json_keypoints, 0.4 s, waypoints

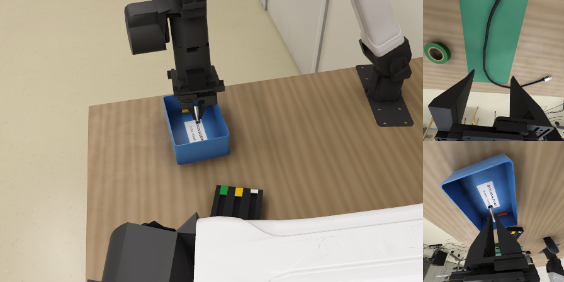R 439 -186 64, -4 26 -96, -99 -14 0, 8. L 398 292 109, 2 0 -100, -6 100 0, 75. Camera 392 412 599, 3 -70 -71, -100 0 -4
{"right": {"points": [444.3, -217.2, 179.5, 453.3, -184.0, 63.7, 425.3, -188.1, 63.8]}, "left": {"points": [396.3, 292.1, 228.9, 395.6, 339.4, 108.8, 401.2, 244.6, 109.0]}}

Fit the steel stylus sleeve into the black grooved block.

{"right": {"points": [417.9, -131.8, 202.1, 433.6, -100.4, 86.7, 407.5, -100.0, 86.2]}, "left": {"points": [396.3, 292.0, 228.9, 395.6, 339.3, 108.8, 401.2, 244.5, 109.0]}}
